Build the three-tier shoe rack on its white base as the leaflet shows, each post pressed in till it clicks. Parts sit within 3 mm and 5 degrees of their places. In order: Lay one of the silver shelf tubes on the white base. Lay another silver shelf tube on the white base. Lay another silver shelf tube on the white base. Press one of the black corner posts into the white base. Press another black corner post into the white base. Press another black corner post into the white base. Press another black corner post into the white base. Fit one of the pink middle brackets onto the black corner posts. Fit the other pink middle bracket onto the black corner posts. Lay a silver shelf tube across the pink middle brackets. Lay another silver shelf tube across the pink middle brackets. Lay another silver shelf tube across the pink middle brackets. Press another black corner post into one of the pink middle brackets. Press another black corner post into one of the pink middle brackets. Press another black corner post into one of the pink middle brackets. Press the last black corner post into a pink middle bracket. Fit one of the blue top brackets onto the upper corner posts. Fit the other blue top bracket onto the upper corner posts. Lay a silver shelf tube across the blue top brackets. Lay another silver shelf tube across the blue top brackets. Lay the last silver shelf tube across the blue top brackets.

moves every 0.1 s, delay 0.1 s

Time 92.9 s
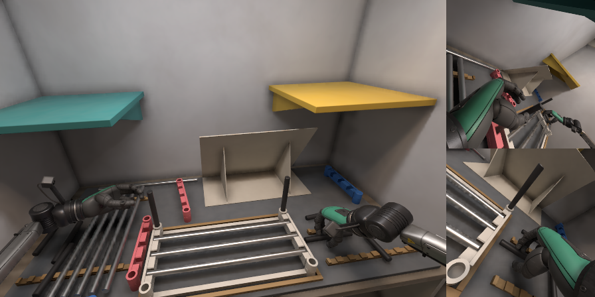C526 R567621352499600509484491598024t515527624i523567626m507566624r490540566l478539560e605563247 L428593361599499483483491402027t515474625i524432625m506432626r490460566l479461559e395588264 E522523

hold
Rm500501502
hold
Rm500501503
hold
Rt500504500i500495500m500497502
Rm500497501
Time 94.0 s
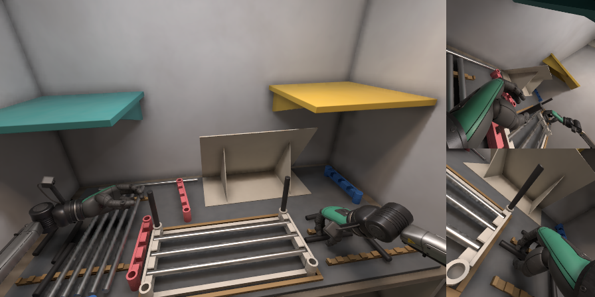C526 R567621352499600510483490598017t515532624i524563626m506564624r490540566l478539559e605563247 L428593361599499483483491402027t515474625i524432625m506432626r490460566l479461559e395588264 E522523

Rr500501498l501500498
Rt500502500i499498500m500498500l501500499
hold
hold
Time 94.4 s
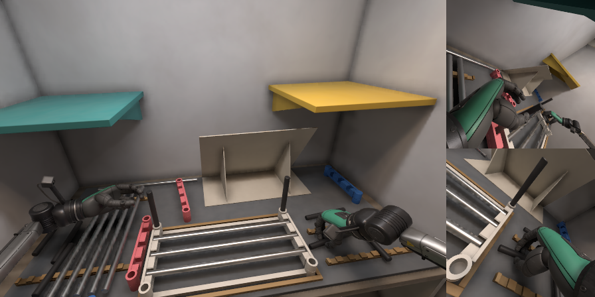C526 R567623351499600508484492598012t515535623i523560625m506564624r490541564l479539557e605564246 L428593361599499483483491402027t515474625i524432625m506432626r490460566l479461559e395588264 E522523

Rt501503500i500498500
Rm500498500r500500499
R500502500
R500503500t500504499i500497499m500497499l500500499
R500504500
Rr500500499
Rt501504499r500500498l500500499
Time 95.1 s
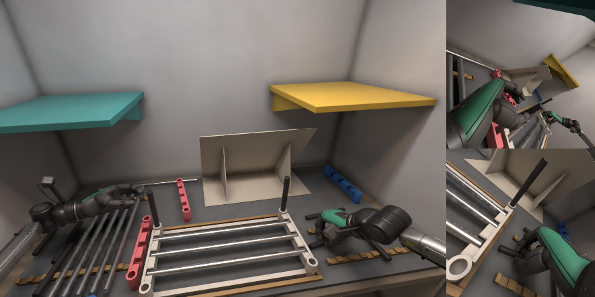C526 R568623351499600508484492598011t515535623i524559625m506563624r490541563l479540556e605564247 L428593361599499483483491402027t515474625i524432625m506432626r490460566l479461559e395588264 E522523

Rl500501498
R500503499r500501498
Rr500501498l500501498
Rr500501498
hold
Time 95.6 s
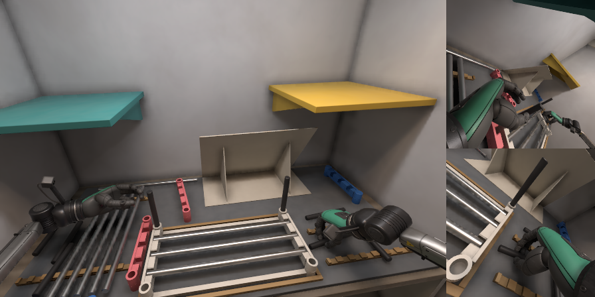C526 R567623351499600508484492598011t515535623i524559625m506563624r490542560l478541554e605564247 L428593361599499483483491402027t515474625i524432625m506432626r490460566l479461559e395588264 E522523

R500502500r499500500
Rl501499501
Rt501505499r500500501
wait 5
R500487499500501502500
